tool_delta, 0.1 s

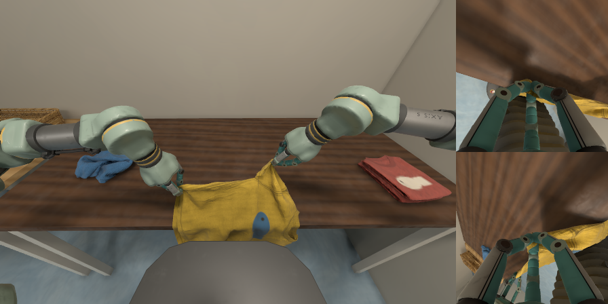R 162 342 360, -33 88 34, 1 36 -93, 0, tips 0 -4 147, 6 3 148, -7 8 148. L -155 387 289, 17 97 17, 48 -23 85, 0, tips 0 5 148, 6 -7 148, -9 -7 148. Base. Head 0 40. Camera 1292, 0 65 76, 100 0 0

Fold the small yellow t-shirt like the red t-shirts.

R514469537507501505553t500533474i460478457m539474459 L519526521497503501552t500466473i463524460m541525459
